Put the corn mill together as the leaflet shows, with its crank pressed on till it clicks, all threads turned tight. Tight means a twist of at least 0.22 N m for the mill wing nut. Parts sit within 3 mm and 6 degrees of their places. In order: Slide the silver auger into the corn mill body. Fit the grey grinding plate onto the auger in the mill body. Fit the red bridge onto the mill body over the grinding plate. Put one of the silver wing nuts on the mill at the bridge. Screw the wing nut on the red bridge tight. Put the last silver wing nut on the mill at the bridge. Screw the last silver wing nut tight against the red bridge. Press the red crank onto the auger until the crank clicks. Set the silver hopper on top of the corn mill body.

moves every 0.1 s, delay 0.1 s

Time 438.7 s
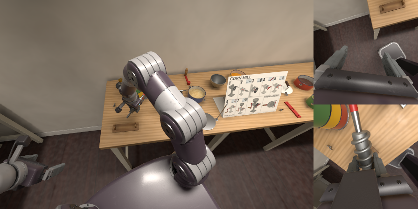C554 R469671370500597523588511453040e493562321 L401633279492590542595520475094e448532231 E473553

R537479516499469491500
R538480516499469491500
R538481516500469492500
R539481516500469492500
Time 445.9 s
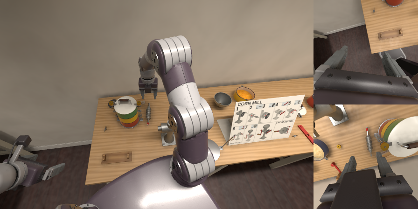C554 R490652375500600500400500503057e509552323 L401633279492590542595520475094e448532230 E473553

hold
R507518511500502500500
R512537524500505500500
R512549527500505500500
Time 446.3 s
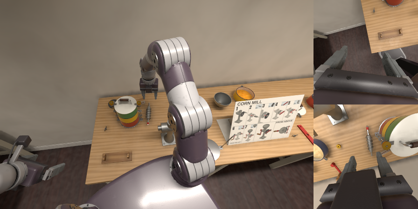C554 R492659380500600500400500506057e509558331 L401633280492590543595520475094e448532232 E473553

R508551523500503500500
R504552518
R498552514501499500500
R489547510501497500500
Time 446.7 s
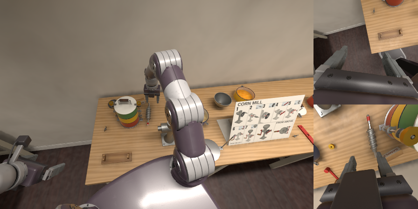C554 R494682388500600498400500508057e507575342 L401633279492590542595520475094e448532230 E473553

R481541507501496500500
R481527503502496500500
R485513501502497501500
R492503499
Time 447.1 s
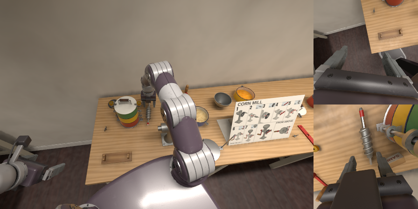C554 R488694390501600499400501503057e503586345 L401633279492590542595520475094e448532230 E473553

R498500499
hold
hold
hold
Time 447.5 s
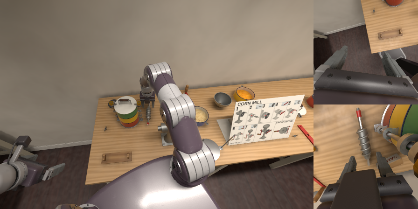C554 R486694390500600500400500502057e502587346 L401633279492590542595520475094e448532231 E473553

hold
R499499499
R499499500
hold
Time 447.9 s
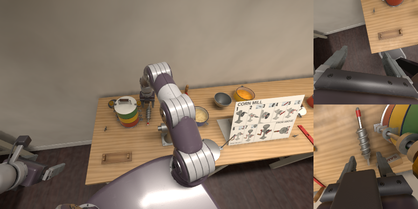C554 R486694391500600500400500502057e502587345 L401633279492590542595520475094e448532231 E473553

hold
hold
R501515499
R501530499
R502535499
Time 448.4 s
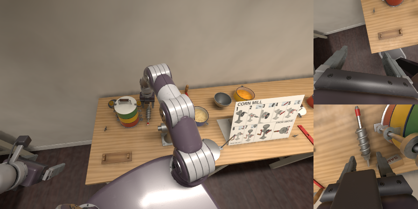C554 R486701391500600500400500502057e501592347 L401633279492590542595520475094e448532231 E473553

R501530499
R501524499501500500500
R501519498
R500513499
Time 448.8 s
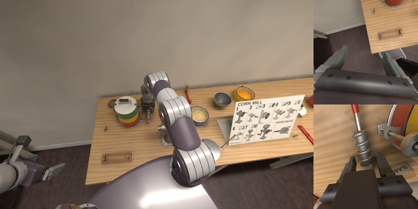C554 R486712391500600500400500502057e501602348 L401633279492590542595520475094e448532230 E473553

R500508500
R500504499
hold
hold
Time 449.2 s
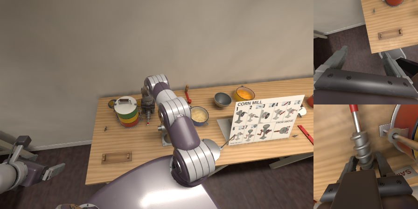C554 R486715391500600500400500502057e500604349 L401633279492590542595520475094e448532230 E473553

hold
R501499499500500500460
R501499499500500500460
R501499499500500500460
R501499499500500500490
